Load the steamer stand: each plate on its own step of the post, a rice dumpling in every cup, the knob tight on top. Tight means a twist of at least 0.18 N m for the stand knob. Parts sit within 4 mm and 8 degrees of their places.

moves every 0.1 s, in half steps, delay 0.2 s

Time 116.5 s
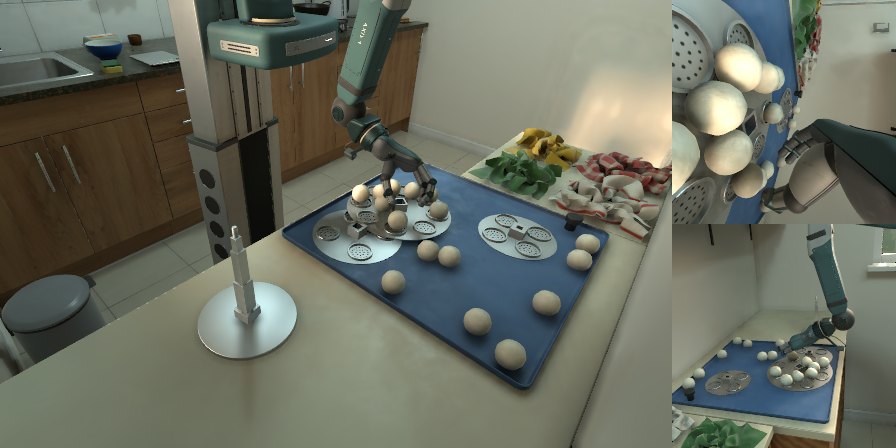C537 R534603417504559419600500505048t515515624i521578626m504579626e517483441

hold
hold
R500516500
R500530500t500505500i500495500m500495500
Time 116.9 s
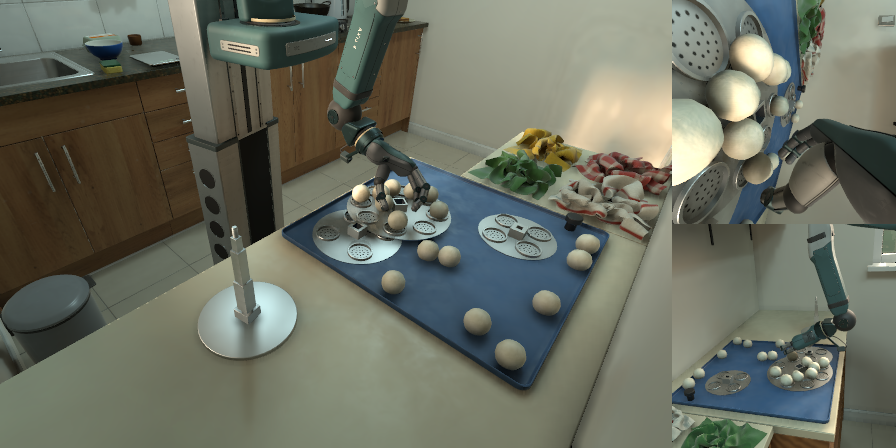C537 R533604416503559419600500503048t515515624i521578626m504579626e517483441

R501534499
R500532500i500495500m500495500
R499520501t500504500i500494500m500495500
Rt500499500i500494500m500495500
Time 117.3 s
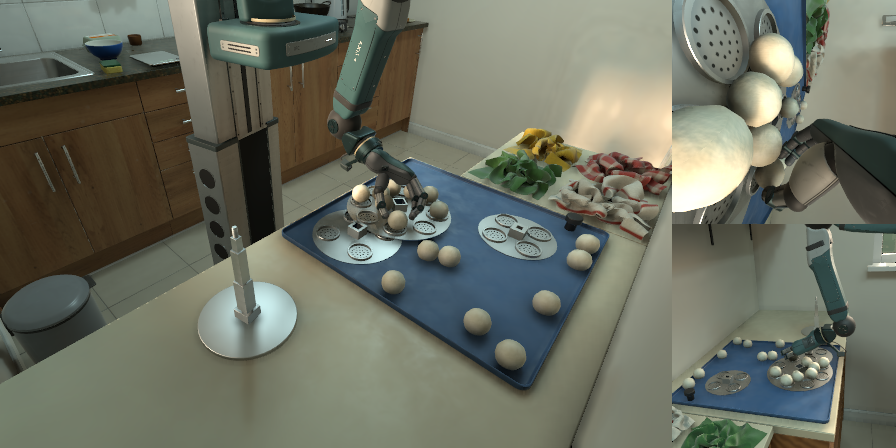C537 R533611416503559419600500503040t515519624i521574626m504574626e518491439

Ri500494500m500495500
Ri500500499m500497500
Rt501506499i500498499m500499499
hold
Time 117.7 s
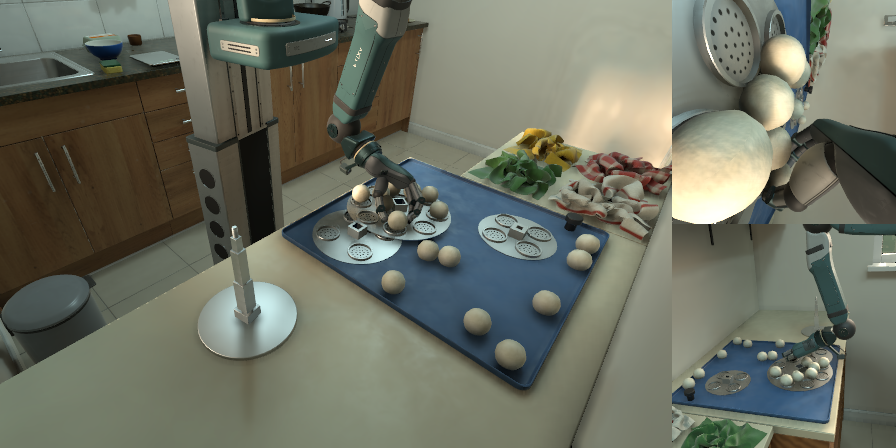C537 R533611416503559419600500503037t515517625i521569626m504569626e518491439

R500498500i500497500m500501500
R501488499503502500500
R504478499507504499500t500504500m500499500
R507478499517508498500
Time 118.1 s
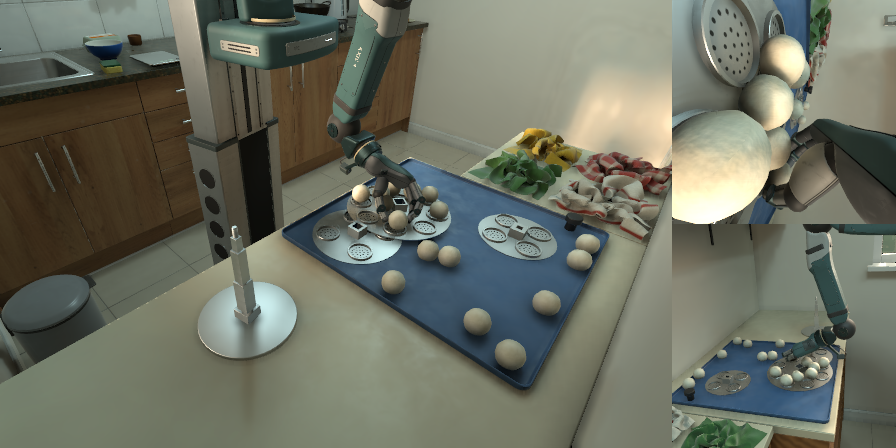C537 R533610416502560420600500503035t515520624i522570625m504571626e518490439

R509486497527512497500i499496499
R510492496530516497500
R512494495530518494500
R513494496529520493500
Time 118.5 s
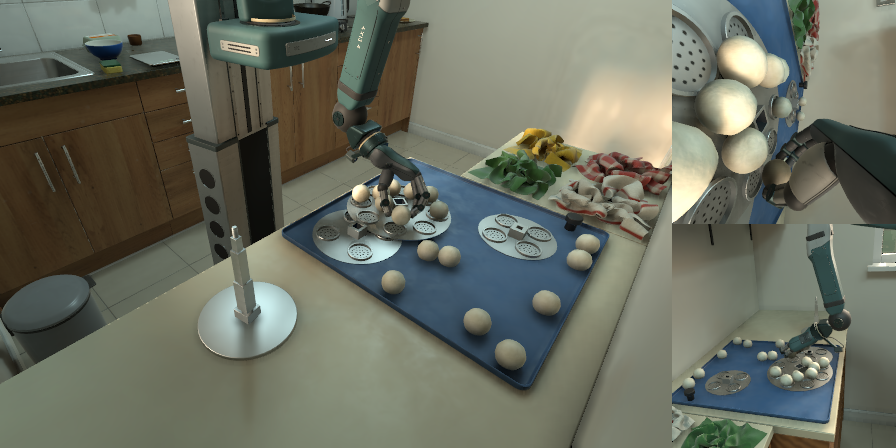C537 R534608416497572431600498494034t515520624i521569625m504570625e516480441

R511494498529520493500
R510494496526520492500
R510494496526522492500
R510496496524524491500
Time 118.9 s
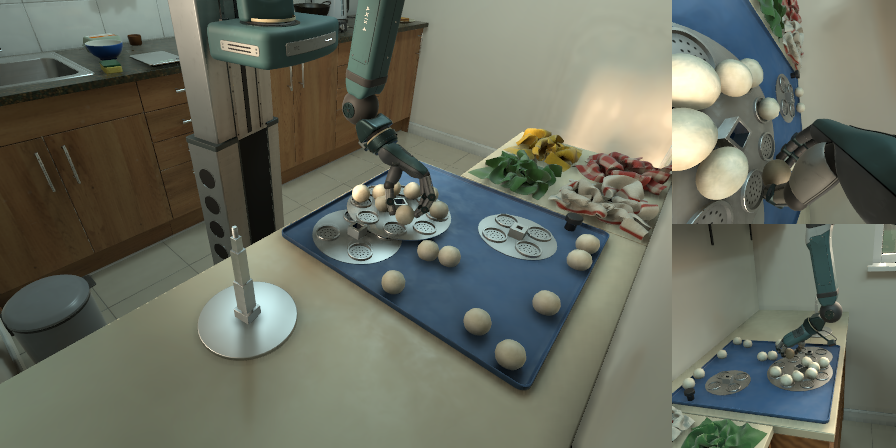C537 R537607415493586449598495479034t515520624i521569625m504570625e514473443

R509496497523524490500t499504499m500498499
R509496497522524488500
R507496496522526488500
R507496496520526487500
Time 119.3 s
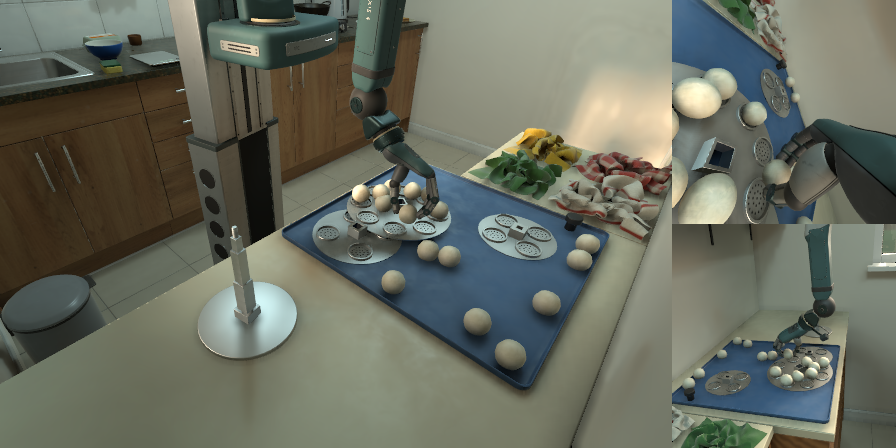C537 R539607415492594466591493460033t515521624i521569625m504569625e512470443

R507496496518526487500
R506498497518526487500
R506498497516526485500
R506498497515526484500
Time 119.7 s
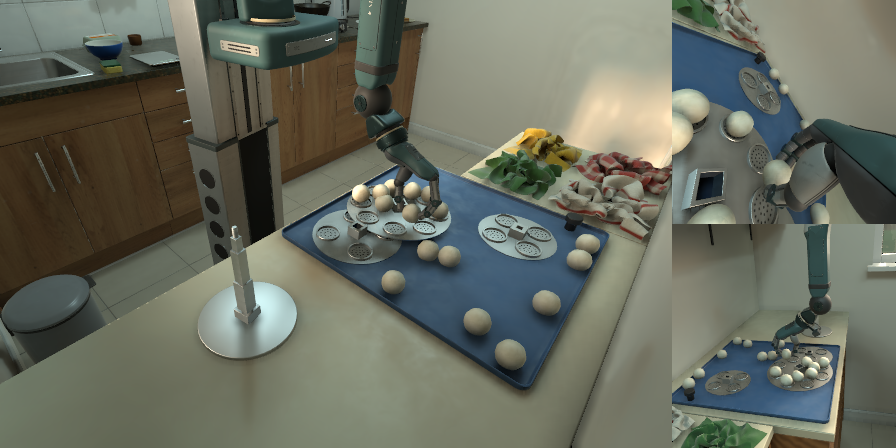C537 R540606415497598482581492442033t514521624i521568625m504569625e511468443

R506498497515526484500
R504498499513526482500
R504498499512526481500
R504498499512526481500
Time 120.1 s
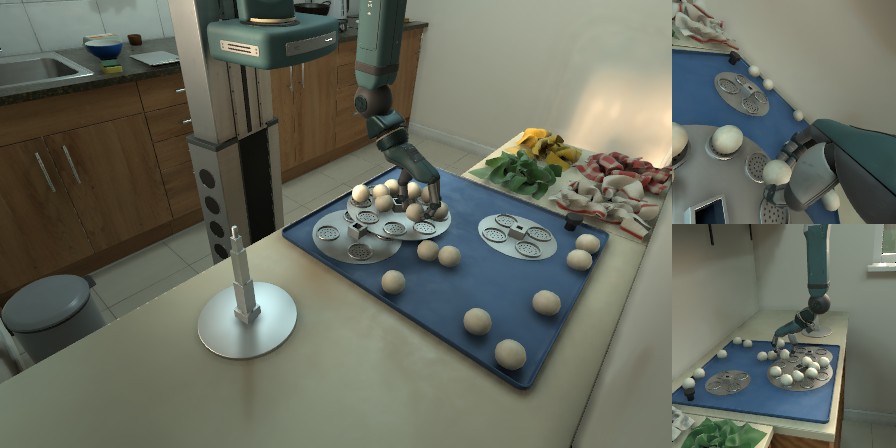C537 R542606415508599493566489426033t514521624i521568625m504569625e511469443

R504498499511524479500
R504498499509524478500
R504500499511524476500
R504500499509524475500
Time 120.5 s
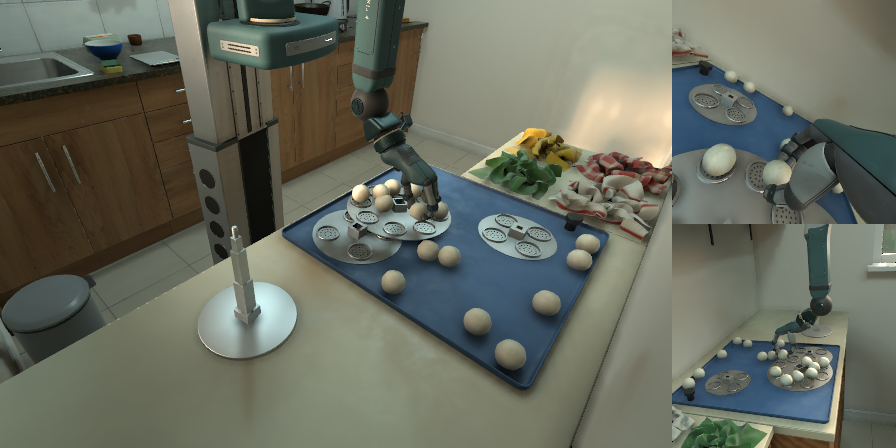C537 R544605415524597499549487414033t514521624i521568625m504569625e511470442

R504500499507522475500
R506500500505520473500
R504500502505520470500
R506500500505518470500
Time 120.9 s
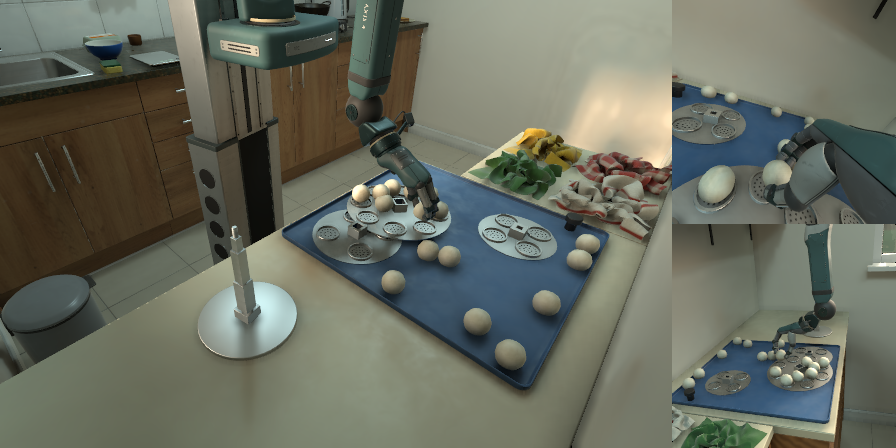C537 R545605415542591499531485406033t514521624i521568625m504569625e512475440

R506506500504516472500
R504516502501510480500
R503522500500504489500
R501514499
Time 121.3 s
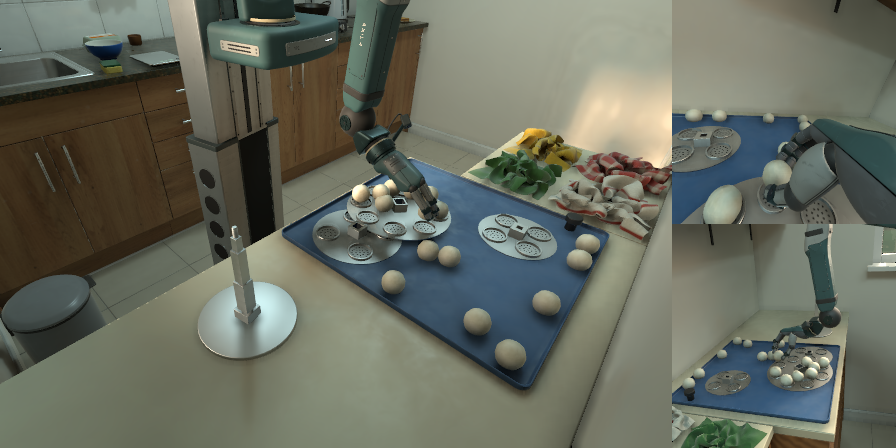C537 R547606415558581496517483403033t514521624i521568625m504569625e514482438

hold
R497500500500500500500
hold
R500500500
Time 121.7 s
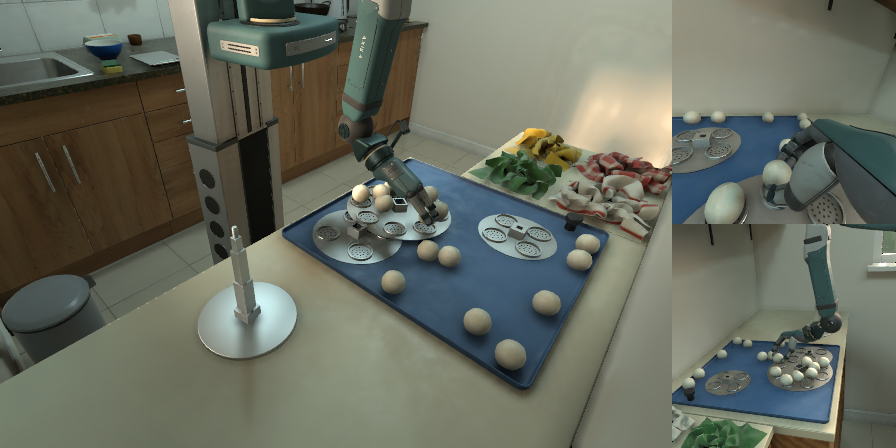C537 R547608415560580495515483403033t514521624i521568625m504569625e515485438

hold
R500502500501502499500
R499508501504504496500
R500512503506506495500
R501512501507506493500
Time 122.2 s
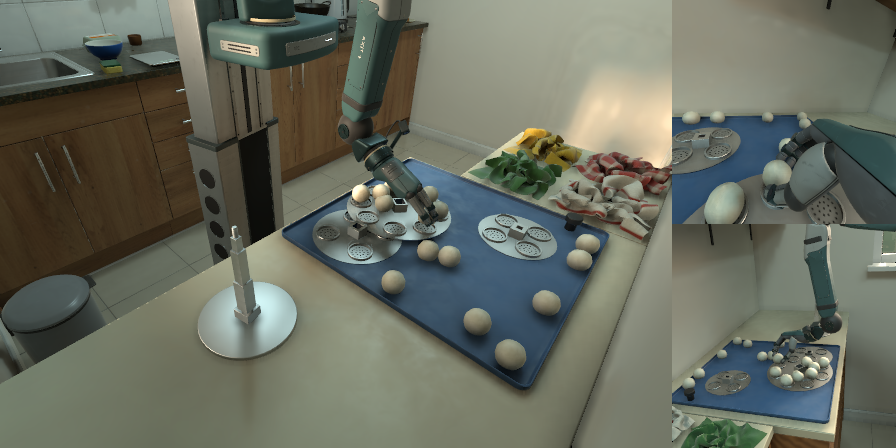C537 R547609415561579496514484402033t514521624i521568625m504569625e515486438

R501510501507504496500t500502500i500499500m500500501
R500506500t500499500i500500501m500499500
Rt500498500i500502500m500502500
R497502500500500500500t500496500i500504500m500504500
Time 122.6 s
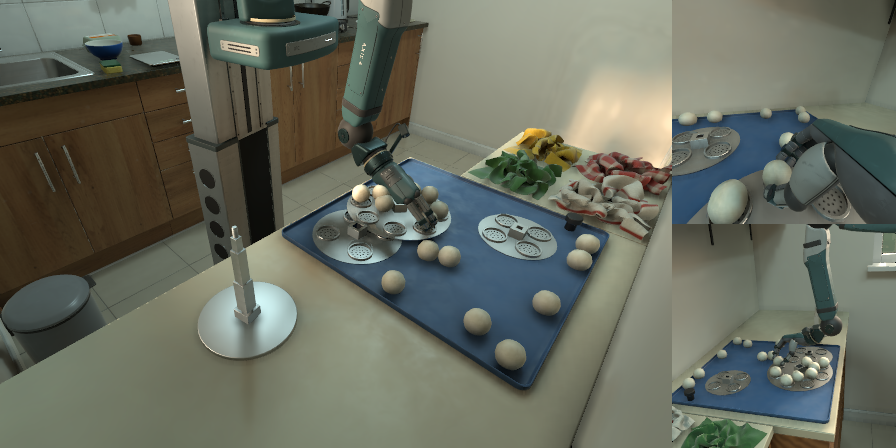C537 R548611415563577497510488401034t514521624i521569625m504569625e515488437

Rt500492500i500510500m500511500
R500500500t501494500i500510500
hold
hold
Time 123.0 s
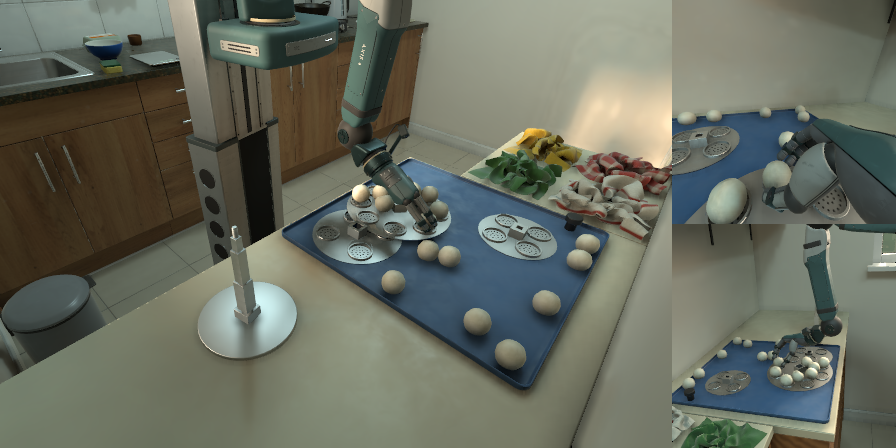C537 R547611415563577497510488401048t514514624i521577626m504578625e515488437

hold
R500502500500498506500
R500502500498494510500t500506500i500495500m500495500
R500502497498492513500
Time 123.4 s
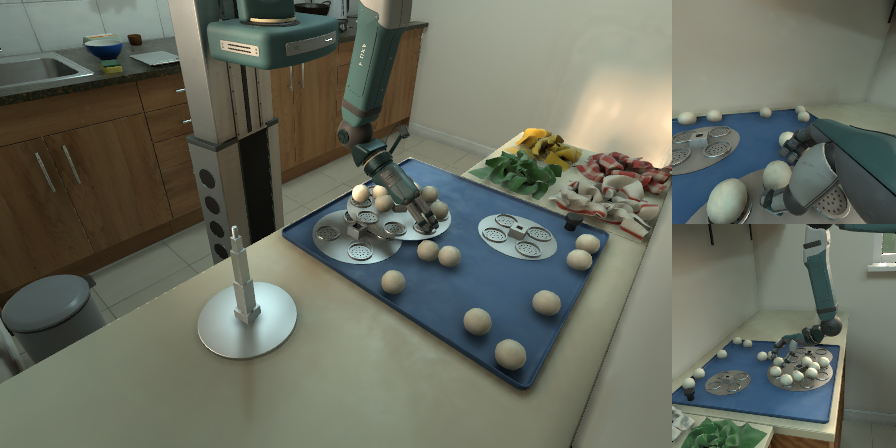C537 R547611415562578498511488401052t515513624i521580625m504580625e515488437

R500504497498492513500i500495500m500495500
Rt500504500i500495500m500495500
R500500500500498503500t500504500i500495500m500495500
Ri500495500m500495500
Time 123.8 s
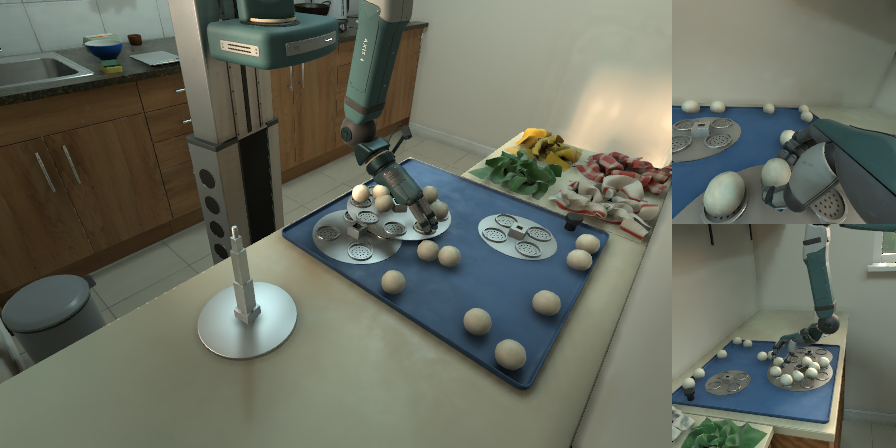C537 R547612415556583499517488402041t515519624i521574625m504575625e515486438

Rt500504500i500495500m500495500
Rt500501500i500498500m500499500
Rt500503499i500498499
R500500500
R499498499t501505499i500496499m500498499
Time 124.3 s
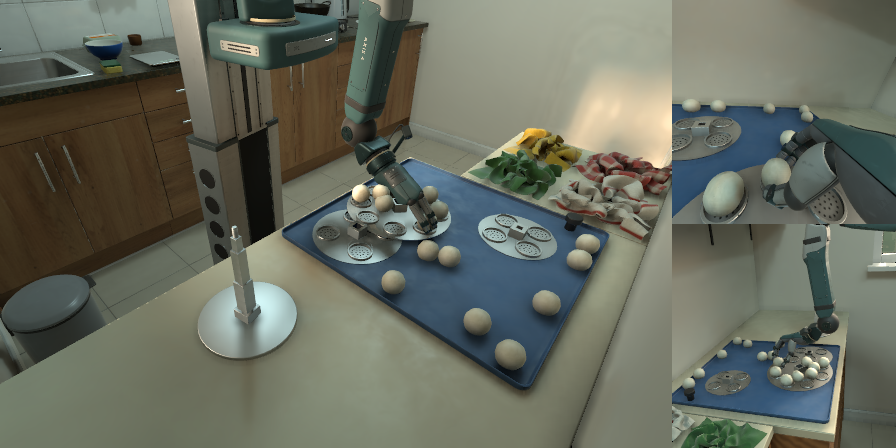C537 R547612415555583499517488402036t515520624i521571626m504571626e515486438

R499496499m500497499
R496498498500500500500
R496502498m500499500
Rt500504500
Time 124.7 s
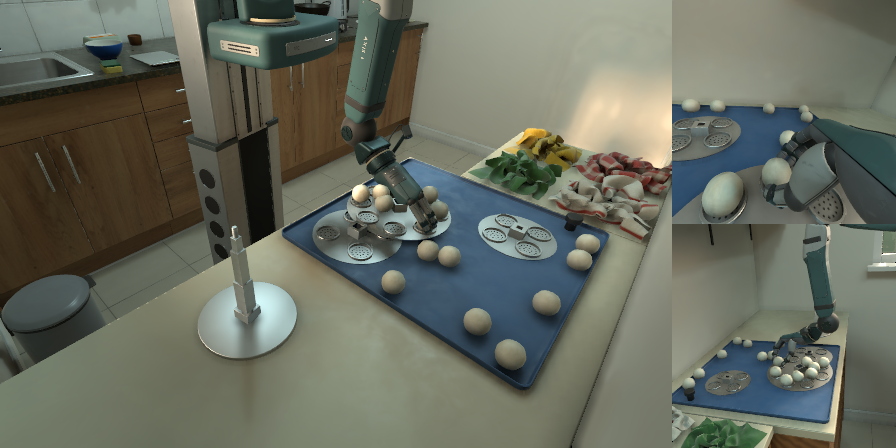C537 R547612415555583499517488402034t515521624i521570625m504570625e515485438

Rt500503500i500498500
Rt500501500i500499500
Rt500499500i500501500m500501500
Rt500496500i500503500m500503500
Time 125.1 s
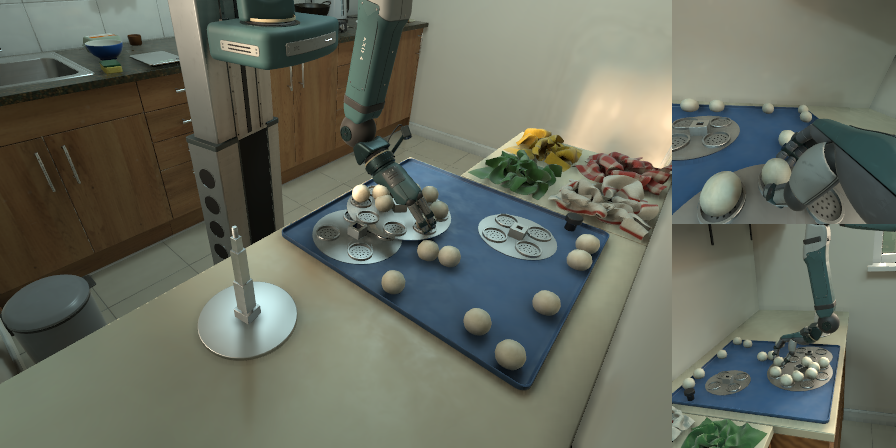C537 R547612415555583499517488402034t515521624i521570625m504570625e514486437

Rt500494500i500506500m500506500
Rt500494500i500507500m500508500
Rt500497500
hold
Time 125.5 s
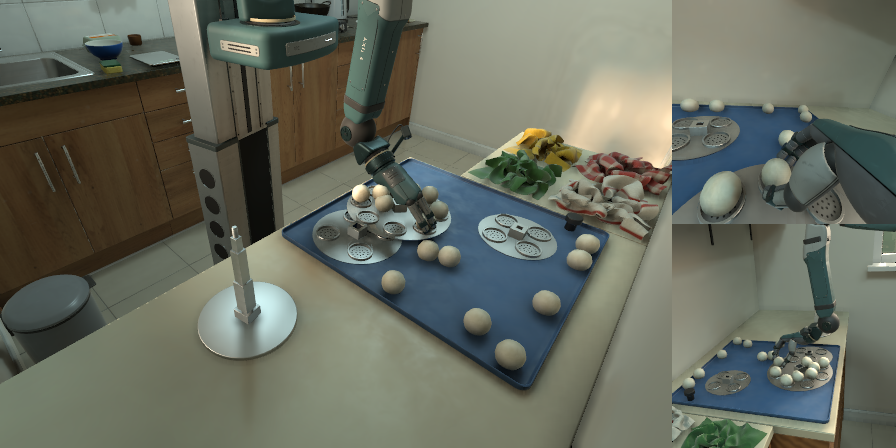C537 R547612415555583499517488402042t515517624i521574626m504574625e514486437

hold
hold
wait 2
R499484501
R500466506
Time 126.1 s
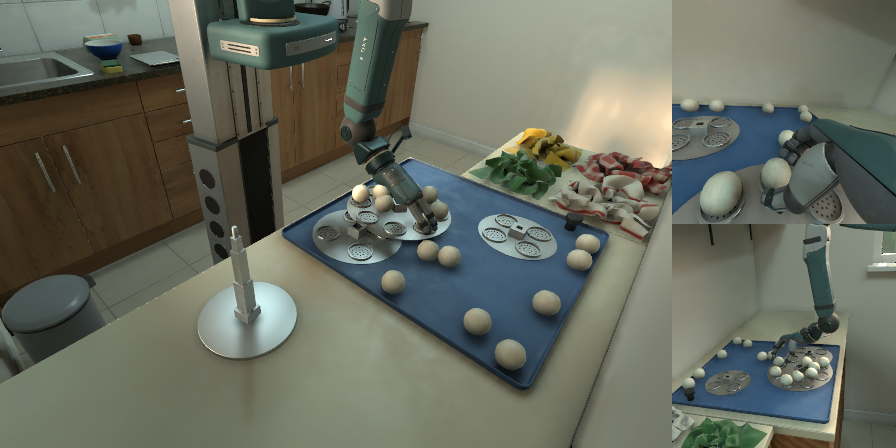C537 R547612415555583499517488402048t515515624i521578625m504579625e514486437

R501456518505498506500
R500458533514494512500
R503472544519492521500
R504490551523490525500
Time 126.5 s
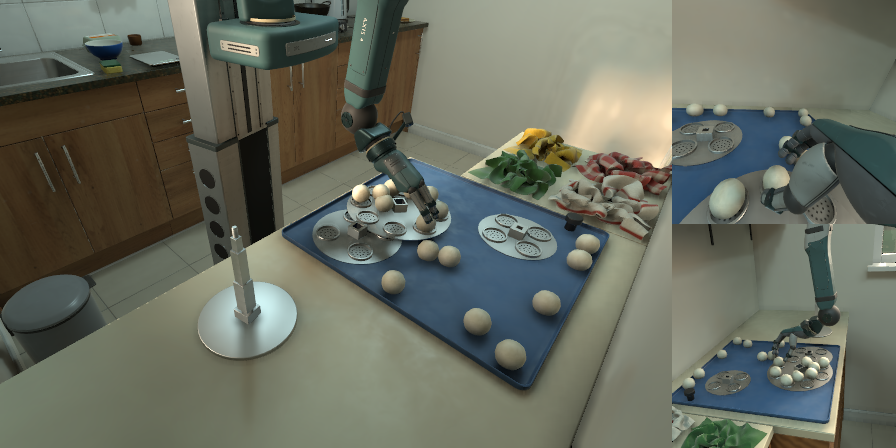C537 R546604419552586504519493402048t515515624i521578625m504579625e513474441

R505496553523488525500
R504498554522486526500
R505502561520486525500
R505506564518486522500
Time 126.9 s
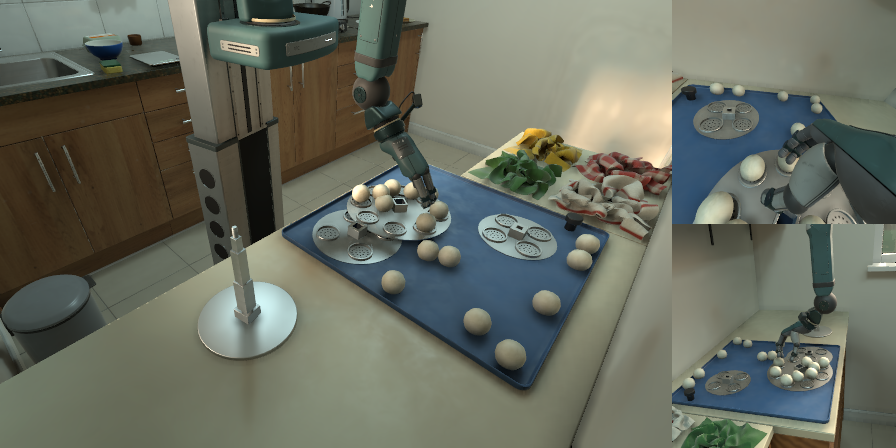C537 R546603431533591523527514405048t515515624i521578625m504579625e514464449

R505510555512488516500
R504510540505490506500
R502506523
hold
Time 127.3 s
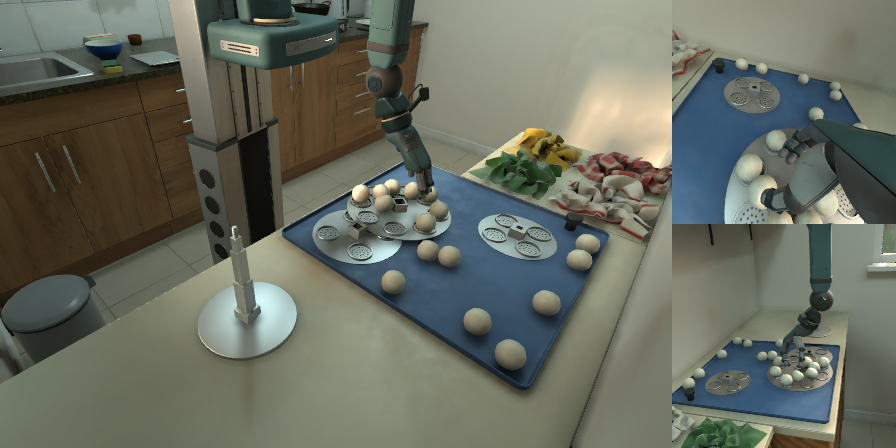C537 R546605443521592533533525409048t515515624i521578625m504579625e517462455

hold
hold
R500514506
R498528507501498501500t500506500i500495500m500495500
R497534508
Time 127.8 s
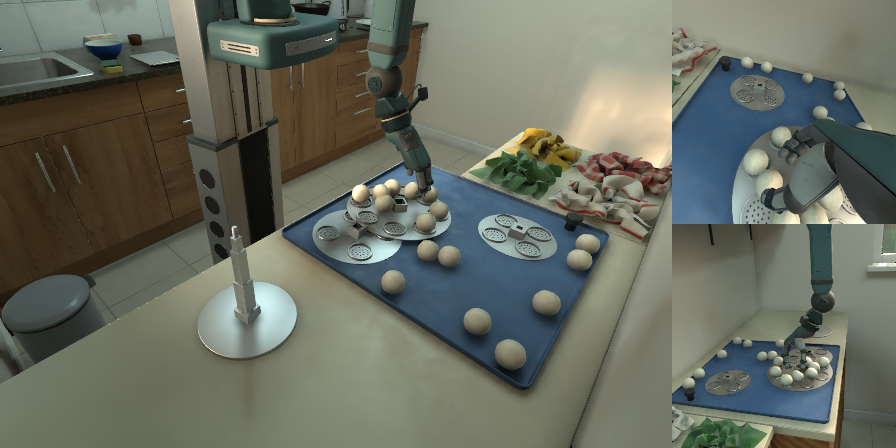C537 R546605444521592534534525409048t515515624i521578625m504579625e518463455

R498530507t500506500i500495500
R497518506t500504500i500495500m500495500
R499506501t500498500i500495500m500495500
Ri500499500
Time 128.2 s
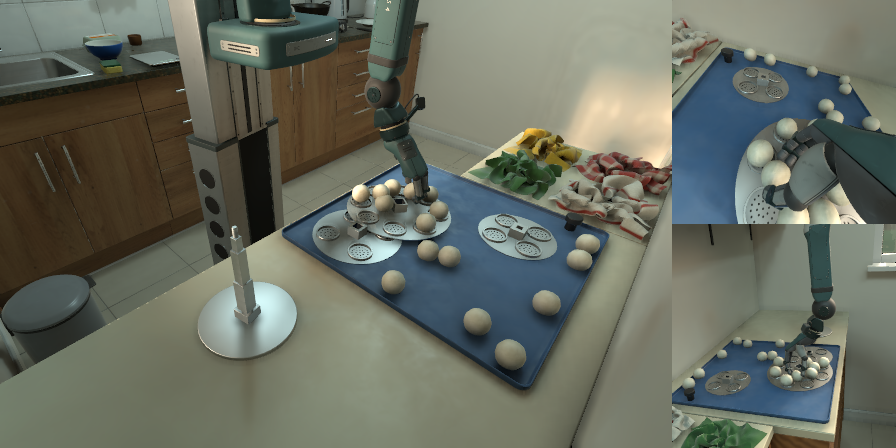C537 R546612446520592534535526410038t515521624i521573625m504574625e521469454

Rt500504500i500499500m500501500
hold
Ri500498499m500500499
R500498500i500496499
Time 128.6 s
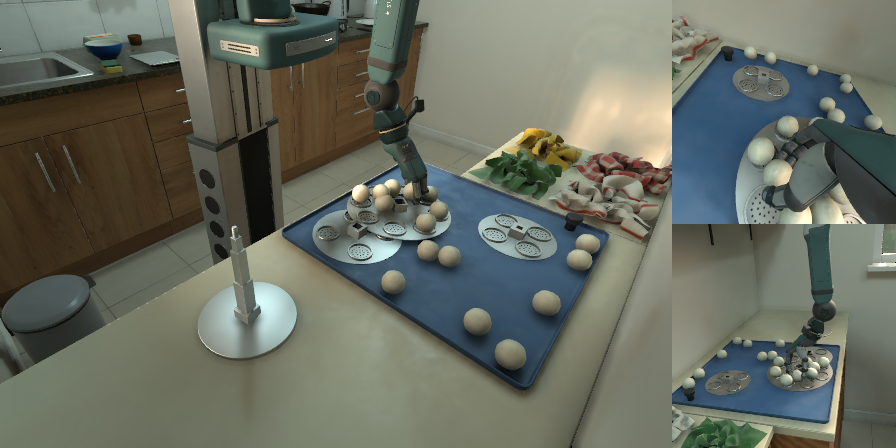C537 R546612446520592534535526410037t515520624i521571626m504572625e521469453

R500484500t500504499m500498500
R501466499499500499500
R509452497496500496500
R519446494493500490500
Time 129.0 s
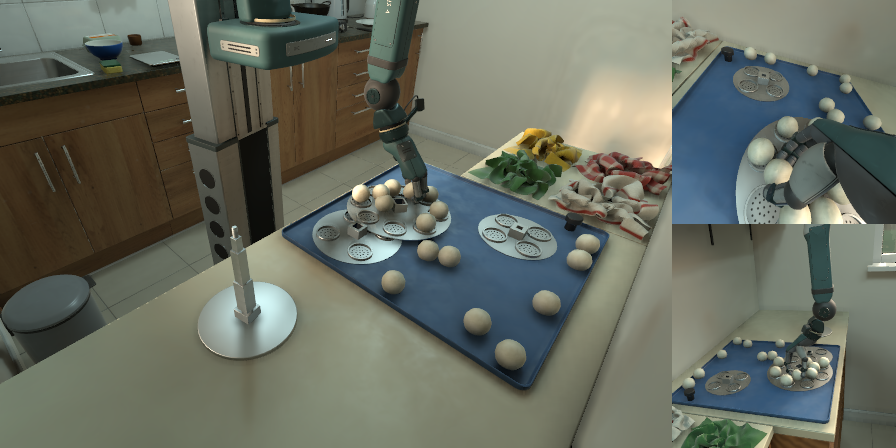C537 R546610446520592534535526410035t515521625i521571625m504572625e519466455

R533464491488500481500
R547486489484500471500
R553500486483500470500
R554502485483500470500
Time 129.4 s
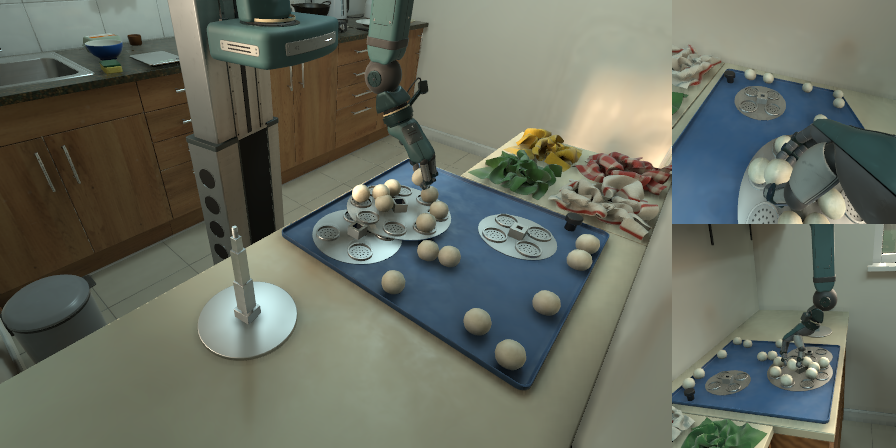C537 R552601444530591528537516408034t515522624i521570625m504571625e519462457

R551502488483500467500
R550502486483500467500
R552504485481498468500
R552508485483498470500
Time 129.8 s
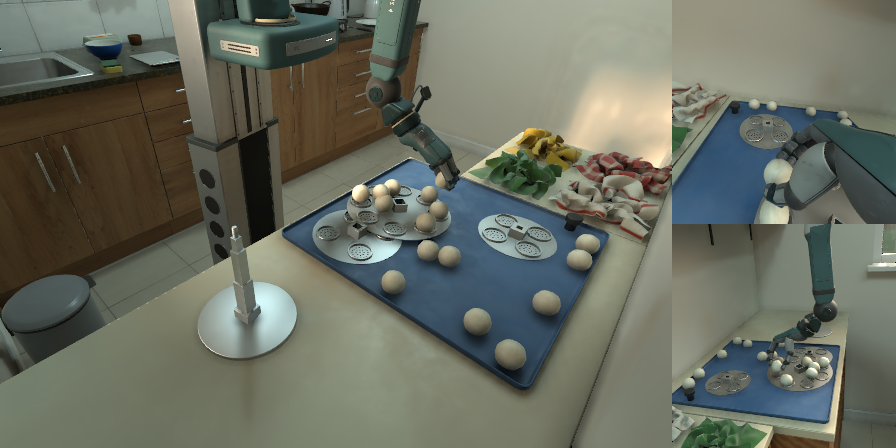C537 R564601440551584517539495408034t515522624i521570625m504571625e524473456

R541524489487498474500
R529540493491500481500
R514544495495500488500
R503538497
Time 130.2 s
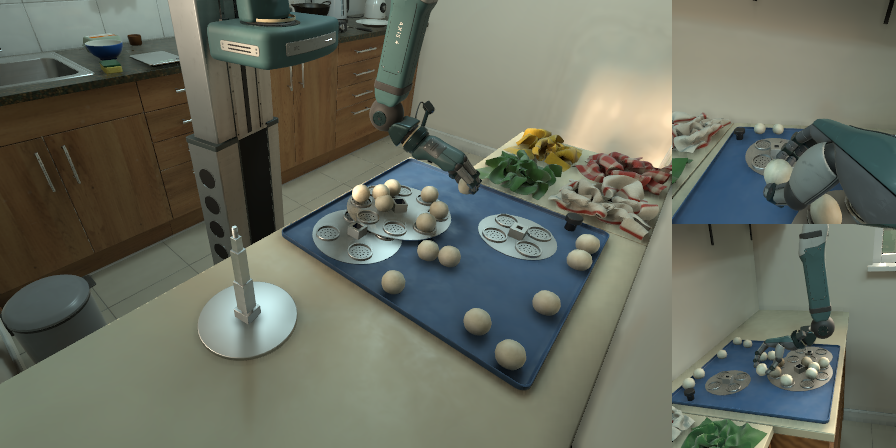C537 R575604437567574509537477410034t515522624i521570625m504571625e530488455

R499522499
hold
hold
hold
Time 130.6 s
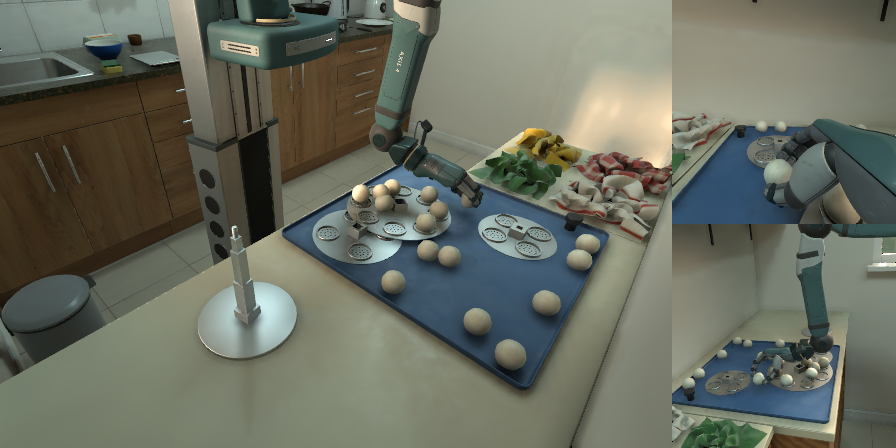C537 R576610436570572507536474411034t515522624i521570625m504571625e531494454

R500506503
R500512503
R501514501
R501512501t501502500i500498500
R500508503t500501500i500499500
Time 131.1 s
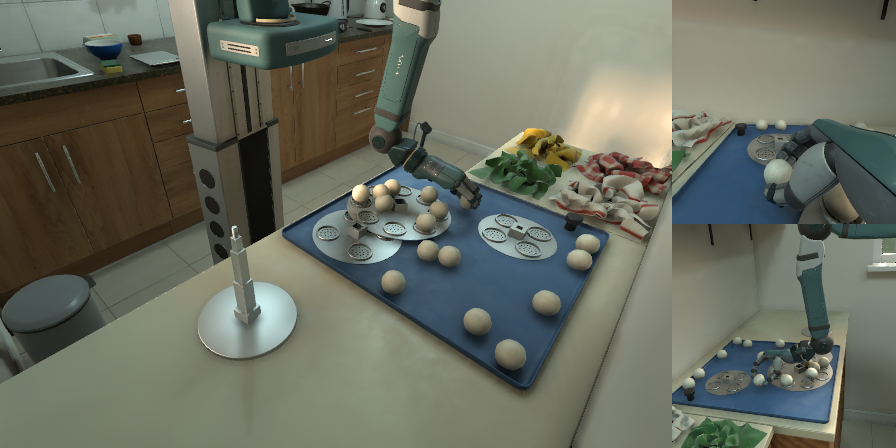C537 R576612437569572507536474411034t515522624i521570625m504571625e531496454

R501504501t500499500i500501500m500501500
Rt500497500i500503500m500504500
R500500500499500501500t500495500i500506500m500506500
Rt500493500i500507500m500507500
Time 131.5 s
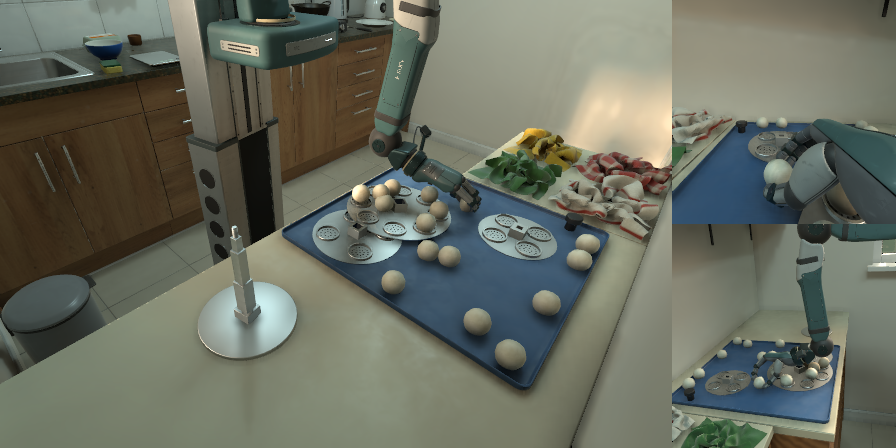C537 R576614437569571508537474411035t515521624i521571625m504571625e531497454

R500500500500500500500t500496500
hold
hold
R499488501501500501500
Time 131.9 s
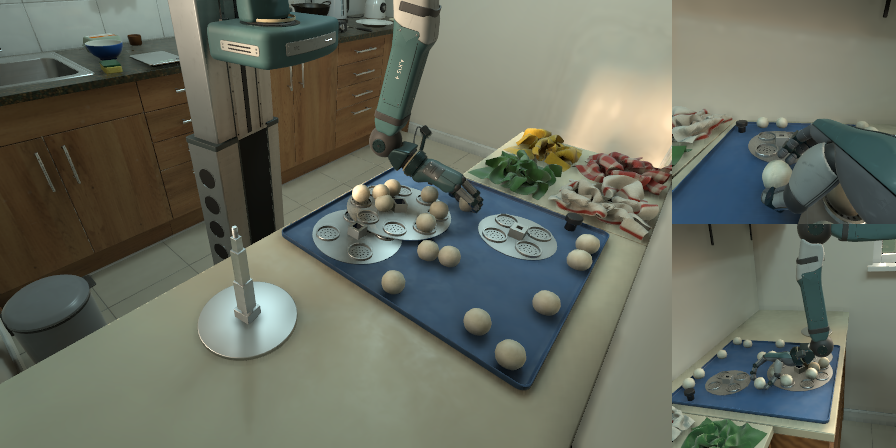C537 R576614437569572508537474411048t515515624i521578625m504579625e531497454

R498476504503498506500
R501478501506498516500
R506486497510496526500
R509490495512496530500
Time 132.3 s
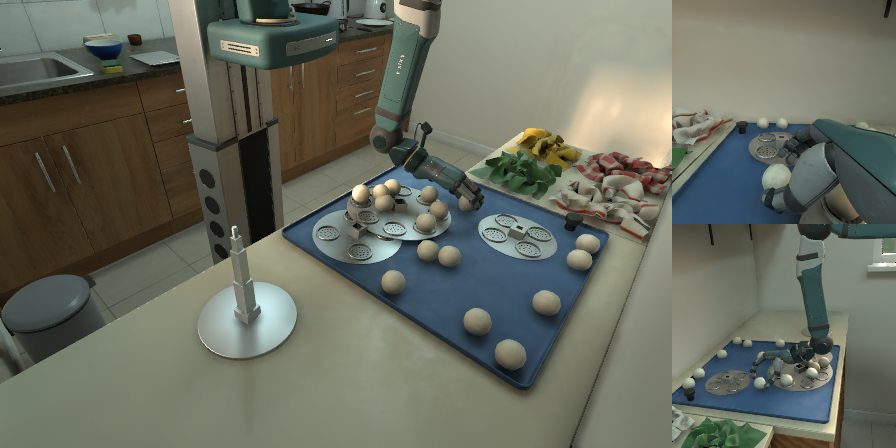C537 R576611437567574509538477411048t515515624i521578625m504579625e531491455

R509492495510494532500
R507492493510494532500
R507492493510492532500
R509492492509490533500
